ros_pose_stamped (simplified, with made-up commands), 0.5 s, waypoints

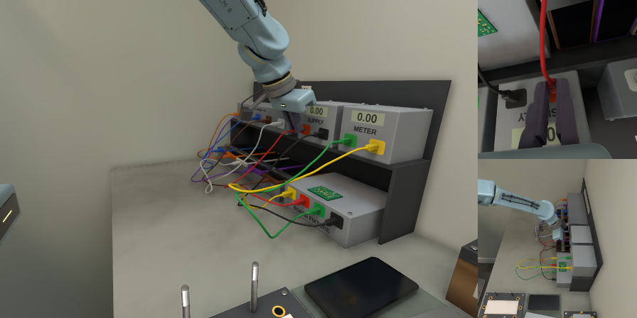R 756 22 187, 49 0 -87, 0 100 1, 9. Base. Camera 380 -433 275, 44 85 -28, 89 -45 2
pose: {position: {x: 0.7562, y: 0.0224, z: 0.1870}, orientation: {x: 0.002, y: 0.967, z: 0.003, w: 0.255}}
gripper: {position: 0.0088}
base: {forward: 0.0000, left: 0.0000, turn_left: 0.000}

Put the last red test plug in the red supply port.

pose: {position: {x: 0.7685, y: 0.0220, z: 0.1870}, orientation: {x: 0.005, y: 0.967, z: 0.002, w: 0.253}}
gripper: {position: 0.0003}
base: {forward: 0.0000, left: -0.0002, turn_left: 0.000}
